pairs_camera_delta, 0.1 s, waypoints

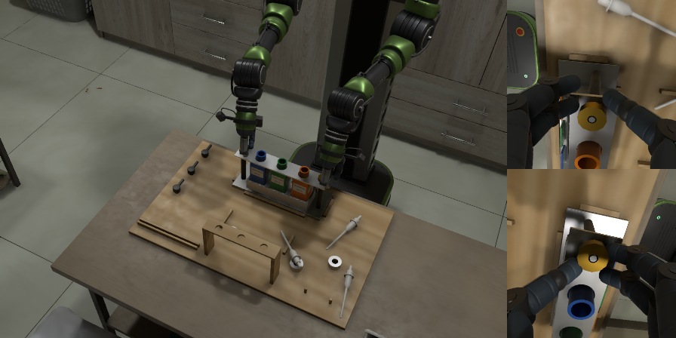R -21 -60 1617, 0 64 77, 15 -76 63, 17, tips 0 -17 145, 12 21 147, -12 14 145. L 213 29 1541, 5 65 76, -47 69 -56, 20, tips 0 19 145, 12 -18 147, -12 -18 147. Base. Camera 1298, 1 -68 -73

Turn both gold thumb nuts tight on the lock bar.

R: position x=-3 y=+1 z=-1 rotation rx=-0.5 ry=-0.7 rz=-0.6 grip=-1 thumb thumb_x=+0 thumb_y=-1 thumb_z=+0 index index_x=+0 index_y=-5 index_z=-1 middle middle_x=+0 middle_y=+1 middle_z=+1 | L: position x=-15 y=-3 z=+1 rotation rx=+0.3 ry=-1.2 rz=+1.9 grip=+10 thumb thumb_x=+0 thumb_y=+10 thumb_z=+2 index index_x=+0 index_y=-1 index_z=+0 middle middle_x=+0 middle_y=+0 middle_z=+0 | base forward=+0 left=+0 turn_left=+0.0
